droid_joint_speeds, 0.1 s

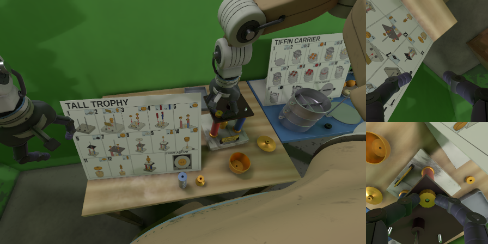R joints 113 43 -120 119 -74 4 137, 345 -321 178, 2 -8 -100, 90 44 -2, 19, tips 0 -17 145, 0 18 145. L joints 125 8 -114 107 -70 17 125, 394 139 270, 19 10 -98, -50 87 -1, 45, tips 0 31 146, 0 -30 146. Torso joints 513. Base. Camera 85 -36 623, 52 -28 -81, -48 -88 0

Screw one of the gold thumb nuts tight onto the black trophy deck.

[0.04, -0.03, -0.08, 0.03, 0.05, -0.02, 0.31, 0.97, 0.000, 0.000, 0.000, 0.000, 0.000, 0.000, 0.00, 0.00, 0.00, 0.00, 0.00, 0.00, 0.00, 0.64, 0.000, 0.000, 0.000, 0.000, 0.000, 0.000, 0.000, 0.000, 0.000, 0.00]
